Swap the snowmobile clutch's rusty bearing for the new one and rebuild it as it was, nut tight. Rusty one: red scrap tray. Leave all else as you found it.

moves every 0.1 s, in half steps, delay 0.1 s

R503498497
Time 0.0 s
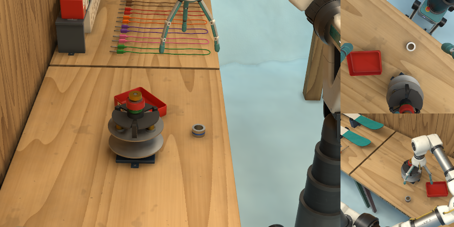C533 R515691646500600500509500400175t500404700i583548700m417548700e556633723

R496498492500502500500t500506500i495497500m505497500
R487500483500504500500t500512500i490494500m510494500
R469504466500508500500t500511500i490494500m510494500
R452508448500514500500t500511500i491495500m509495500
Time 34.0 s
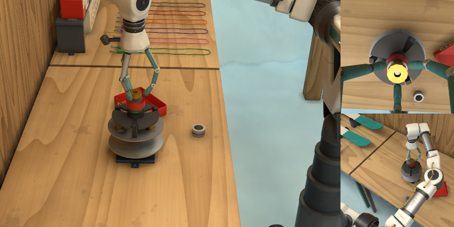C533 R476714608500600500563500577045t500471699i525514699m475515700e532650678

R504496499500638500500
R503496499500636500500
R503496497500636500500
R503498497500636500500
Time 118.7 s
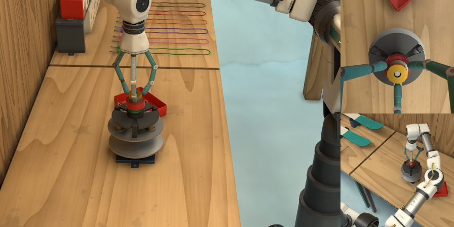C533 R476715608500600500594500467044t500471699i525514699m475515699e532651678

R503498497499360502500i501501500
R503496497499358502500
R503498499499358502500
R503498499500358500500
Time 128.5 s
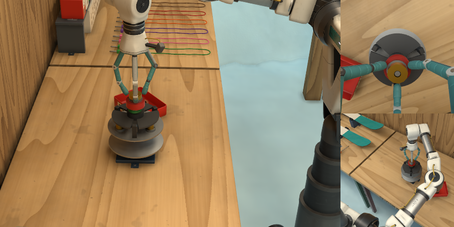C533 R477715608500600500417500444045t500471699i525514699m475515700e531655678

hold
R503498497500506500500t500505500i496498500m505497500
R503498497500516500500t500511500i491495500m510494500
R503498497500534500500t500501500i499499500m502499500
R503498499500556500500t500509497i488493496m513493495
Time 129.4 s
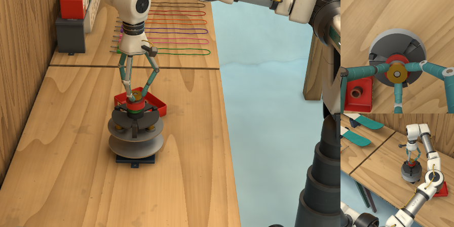C533 R476715608501600500400501495029t500479698i519510698m483513698e531655678

R503496497502630501500m530478486
R503496497499630502500
R503496497499630502500
R503496497500630500500
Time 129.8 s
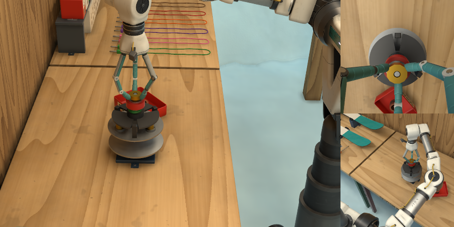C533 R476715608500600500424500565029t500479698i518510698m483512699e531654678

R503496497500630500500
R503496497500630500500
R503496497500630500500t500527490i467480484m533476483
R503496499500630500500t500531488i462477481m537473480
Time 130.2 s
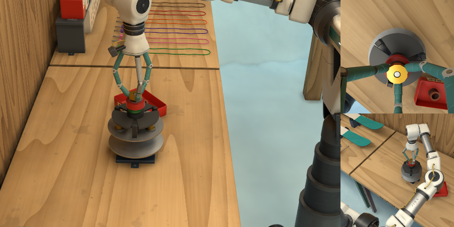C533 R477715608500600500489500599029t500479698i518511698m483513699e531654678

R503496497500630500500t500525491i469481486m530477485
R503496497500628500500
R503496497500628500500e502492501
R503496497500626500500
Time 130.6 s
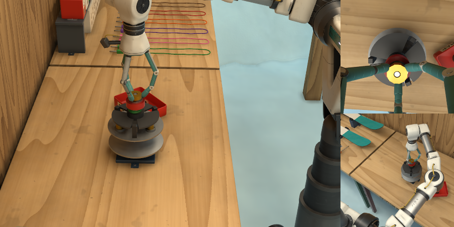C533 R477716608500600500560500580029t500479698i518511698m483512699e531653678

R503496497500612500500
R503496499500594500500
R503496499500580500500t500529489i464479483m534474482
R503496499500574500500t500525491i469482486m529476485
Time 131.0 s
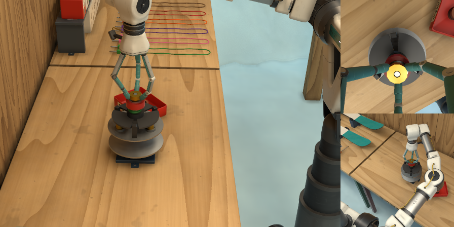C533 R477716608500600500596500529029t500479698i518510698m483513699e532652678

R503496499502572501500t500529489i464479483m534473482
R503496499500570500500t500533487i459477479m538471478
R503496499500570500500t500537485i455475476m542468475
R503496499500572500500i454476475m540467475
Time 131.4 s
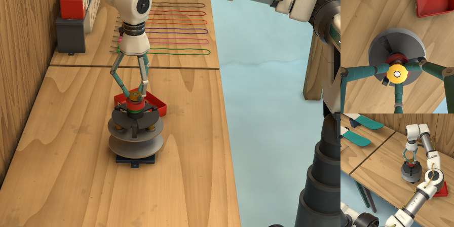C533 R477716608500600500599500487029t500479698i519509698m484513698e532651678

R503496499500572500500
R503496499500574500500t500536485m538465476
R502496501500574500500i452479475m536464476
R504496501500570500500
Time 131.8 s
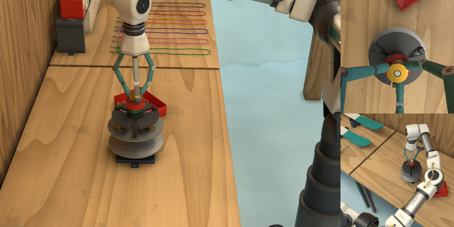C533 R476716607500600500586500448029t500478698i521507698m487514698e532651678

R504496501500558500500i450482475m533462476
R504496501500544500500
R506496502502532501500i449484475m532460476
R504496499500492500500
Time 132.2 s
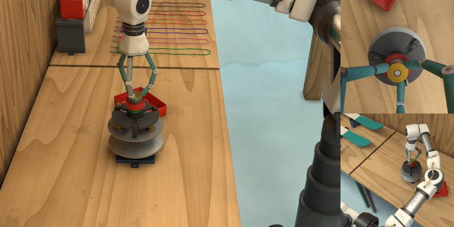C533 R476716607500600499566500425029t500478698i522506698m488515698e532651678

Rt501537485i448485475m530458476
hold
hold
Ri449485475m531458475
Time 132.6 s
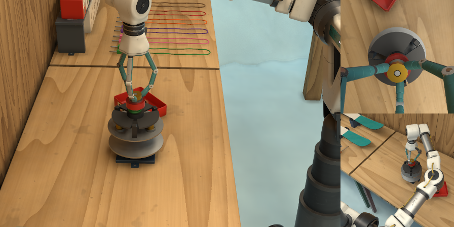C533 R476716607500600499570500429029t500478698i521507698m487514698e532651678

Rt501523492i469488488m524477487
Rt500504499i494498499m504495499
Rt500499500i501500500m499500500
R504494499t500499500i500501500m499500500
R504492499t500499500i500501500m498500500
R503482499t500498500i501501500
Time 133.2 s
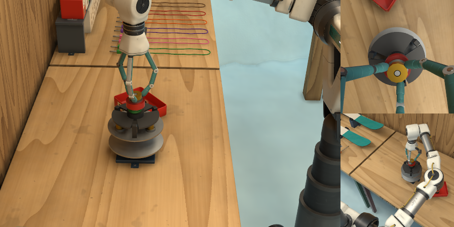C533 R476715608500600499570499429035t500476698i523508699m484516699e532651678

R503468497t500492500i506505500m490502500
R504446499t500487501i508508501m484504500
R511432504t500492501m487503500
R523422514i503504500m494501500
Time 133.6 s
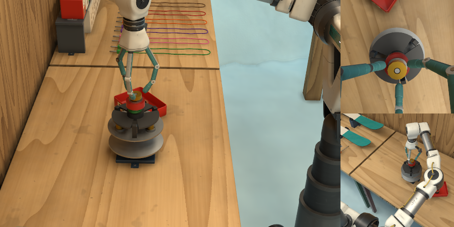C533 R477710608500600499570500428056t500465699i529515699m471519699e533647677

R534424524502500501500m499499500
R542430533i501501500
R545444536
R537458529
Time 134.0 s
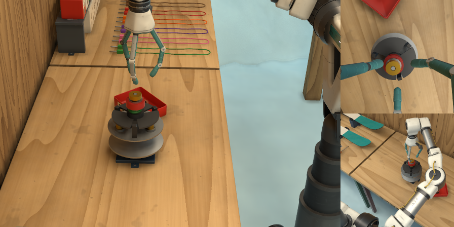C533 R482697612499600500570500428059t500464699i531517699m468519699e535641684

R527472520i500501500
R516484508
hold
hold
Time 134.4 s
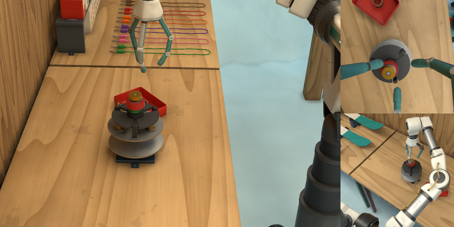C533 R486693616500600500570500428060t500464699i531518700m468519699e536640687

R503498499
hold
hold
hold
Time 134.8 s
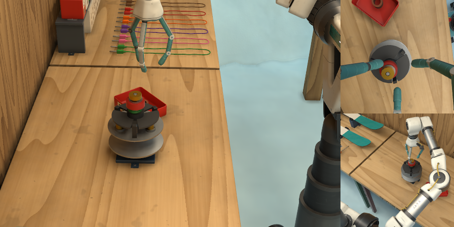C533 R486693616500600500570500428060t500464699i531518700m468519699e536640687

hold
hold
hold
hold
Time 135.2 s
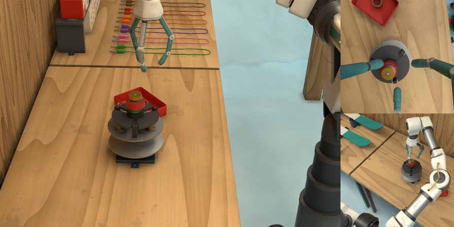C533 R486693616500600500570500428060t500464699i531518700m468519699e536640687

done
